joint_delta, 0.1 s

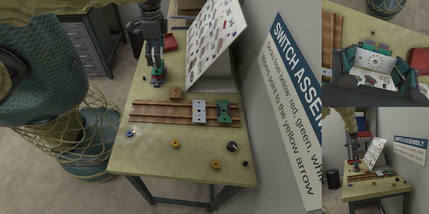R joints 132 28 63 122 -60 -68 82, 550 4 107, 0 0 -100, 4 100 0, 93. Torso joints 427. Camera 642 -550 521, -11 59 -80, 99 7 -8

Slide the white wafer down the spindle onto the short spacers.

R498499497502496504499497
